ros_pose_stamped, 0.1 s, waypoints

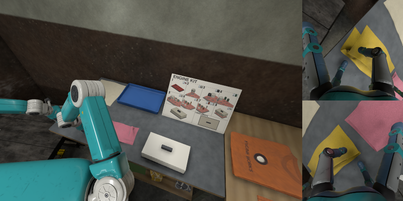R 464 -37 36, 42 -20 -88, -79 39 -47, 40, tips 0 -27 123, 96 0 109, 0 27 123, -96 0 109. L 557 147 34, 43 -20 -88, 82 -31 47, 40, tips 0 26 123, 96 0 109, 0 -27 123, -93 0 111. Base. Camera -53 -357 782, 68 -8 -72, -9 -100 3
right_pose: {position: {x: 0.4639, y: -0.0369, z: 0.0359}, orientation: {x: -0.514, y: 0.823, z: -0.205, w: 0.130}}
right_gripper: {position: 0.0404}
right_thumb: {thumb_x: 0.0000, thumb_y: -0.0268, thumb_z: 0.1234}
right_index: {index_x: 0.0956, index_y: 0.0000, index_z: 0.1090}
right_middle: {middle_x: 0.0000, middle_y: 0.0269, middle_z: 0.1228}
right_ring: {ring_x: -0.0962, ring_y: 0.0000, ring_z: 0.1086}
left_pose: {position: {x: 0.5567, y: 0.1474, z: 0.0341}, orientation: {x: 0.801, y: 0.546, z: 0.124, w: 0.211}}
left_gripper: {position: 0.0396}
left_thumb: {thumb_x: 0.0000, thumb_y: 0.0264, thumb_z: 0.1230}
left_index: {index_x: 0.0958, index_y: 0.0000, index_z: 0.1090}
left_middle: {middle_x: 0.0000, middle_y: -0.0266, middle_z: 0.1231}
left_ring: {ring_x: -0.0930, ring_y: 0.0000, ring_z: 0.1113}
base: {forward: 0.0000, left: 0.0000, turn_left: 0.000}

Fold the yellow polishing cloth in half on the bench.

right_pose: {position: {x: 0.4586, y: -0.0346, z: 0.0532}, orientation: {x: -0.513, y: 0.824, z: -0.202, w: 0.129}}
right_thumb: {thumb_x: 0.0000, thumb_y: -0.0275, thumb_z: 0.1228}
right_index: {index_x: 0.0957, index_y: 0.0000, index_z: 0.1087}
left_pose: {position: {x: 0.5517, y: 0.1498, z: 0.0512}, orientation: {x: 0.801, y: 0.546, z: 0.124, w: 0.210}}
left_gripper: {position: 0.0405}
left_thumb: {thumb_x: 0.0000, thumb_y: 0.0262, thumb_z: 0.1228}
left_index: {index_x: 0.0964, index_y: 0.0000, index_z: 0.1087}
left_middle: {middle_x: 0.0000, middle_y: -0.0263, middle_z: 0.1229}
left_ring: {ring_x: -0.0951, ring_y: 0.0000, ring_z: 0.1093}
